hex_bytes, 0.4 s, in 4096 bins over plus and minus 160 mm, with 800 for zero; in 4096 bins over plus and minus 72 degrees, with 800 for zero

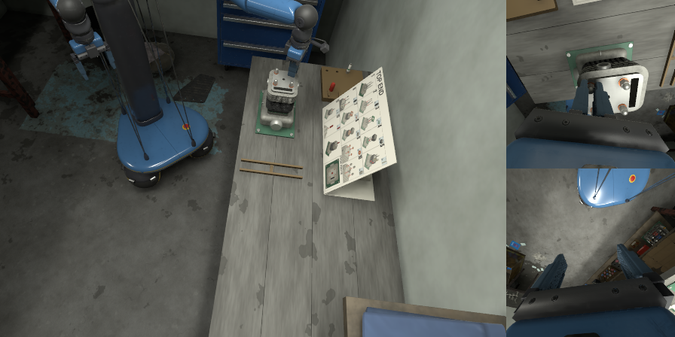R -492 853 899, 6 99 -8, 78 0 62, 94. L 217 836 932, 0 100 0, -42 0 -91, 14. Base. Camera 1046, 7 86 51, 100 -8 0

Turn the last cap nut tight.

8008008008008008000007FD7FD800800800800AFE800800800
